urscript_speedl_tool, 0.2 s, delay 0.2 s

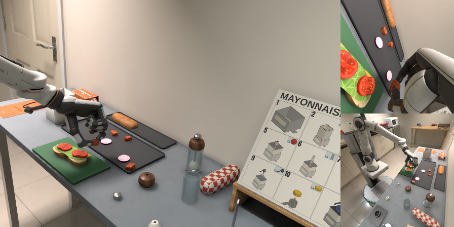R -210 546 942, 50 81 -30, 56 -4 83, 7, tips 24 44 155, 25 82 157, 9 62 97, -14 58 86, -30 57 78. Base. Camera 632, 3 40 92, 100 -8 0

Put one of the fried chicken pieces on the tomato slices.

speedl(in_tool([0.060, -0.012, 0.061, 0.00, 0.00, 0.00]), a=5)
rq_move(255)
set_thumb([0.000, 0.000, 0.000])
set_index([0.000, 0.000, 0.000])
set_middle([0.000, 0.000, 0.000])
set_ring([0.000, 0.000, 0.000])
set_little([0.000, 0.000, 0.000])
set_base([0.000, 0.000, 0.00])
